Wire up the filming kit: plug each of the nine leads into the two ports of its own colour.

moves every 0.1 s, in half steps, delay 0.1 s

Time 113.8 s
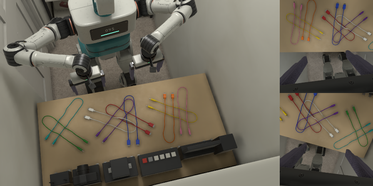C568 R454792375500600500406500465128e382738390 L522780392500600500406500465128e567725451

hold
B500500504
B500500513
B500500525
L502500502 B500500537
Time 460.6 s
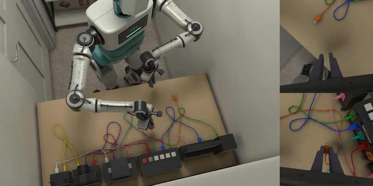C568 R534844337528595487456500410016e441777353 L539845406520597489455499411018e589774453

R455500437500578500500
R456500439500578500500
R456502441500576502500
R460506445500572502500
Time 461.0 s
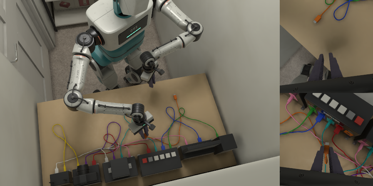C568 R524844323515595474414500450016e440777353 L539845406520597489455499411018e589774453

R471522449500556500500
R482536454498536500500
R495532462498518500500
R504520469e514502500
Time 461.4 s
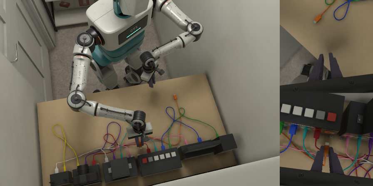C568 R520850313506595470402500478016e443779353 L539845405520597489455499411018e589774453

R504508483500502500500
hold
R500500500
R500500500
hold
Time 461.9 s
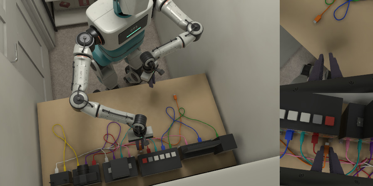C568 R520851311506595470402500479016e445779353 L539845406520597489455499411018e589774453

R500500498
R501500496
R503498492
R502498488
R502498486
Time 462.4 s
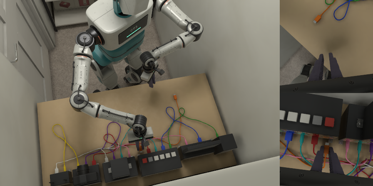C568 R521851310506595471402500479016e446779353 L539845406520597489455499411018e589773453

R504498485498498498500
R504500485
R502500486500500500500
R502500488
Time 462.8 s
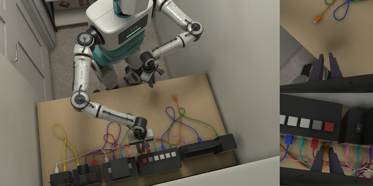C568 R521851307507595470402500478016e447779353 L539845406520597489455499411018e589773453

R502500486
R504500483
R505500479
R505498475
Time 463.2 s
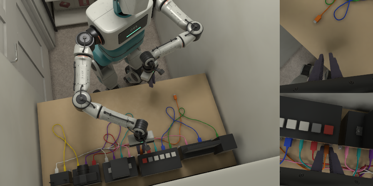C568 R522851305506596472402500478016e449779353 L539844406520597489455499411018e589773453

R504498473
R505498477
R505498475
hold
